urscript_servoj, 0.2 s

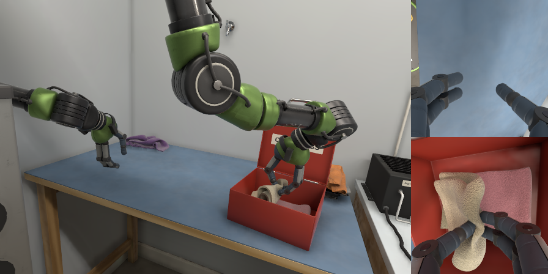R joints 44 11 74 42 -110 59, 424 -432 97, 7 14 -99, -15 -98 -15, 2, tips 0 -11 143, 12 8 145, -12 7 146. L joints -57 -30 106 -70 -57 -83, 336 73 108, 44 -5 -90, 89 13 43, 44, tips 0 31 145, 12 -30 146, -12 -30 146. Torso joints 798. Base. Camera -257 -481 397, 89 38 -25, 41 -91 7
servoj([0.7755, 0.1840, 1.2907, 0.7331, -1.9192, 1.0262]) # right
rq_move(252) # right
set_thumb([0.000, -0.011, 0.143]) # right
set_index([0.012, 0.008, 0.145]) # right
set_middle([-0.012, 0.007, 0.146]) # right
servoj([-0.9914, -0.5159, 1.8509, -1.2163, -0.9900, -1.4466]) # left
rq_move(165) # left
set_thumb([0.000, 0.031, 0.145]) # left
set_index([0.012, -0.030, 0.146]) # left
set_middle([-0.012, -0.030, 0.146]) # left
set_torso([0.798])
set_base([0.000, 0.000, 0.0000])

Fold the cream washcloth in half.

servoj([0.7472, 0.0684, 1.5479, 0.8257, -1.9210, 1.1476]) # right
rq_move(255) # right
set_thumb([0.000, 0.010, 0.133]) # right
set_index([0.012, -0.009, 0.138]) # right
set_middle([-0.012, -0.012, 0.137]) # right
servoj([-0.9898, -0.5153, 1.8503, -1.2160, -0.9885, -1.4474]) # left
set_index([0.012, -0.031, 0.146]) # left
set_middle([-0.012, -0.031, 0.146]) # left
set_base([0.000, 0.000, 0.0002])
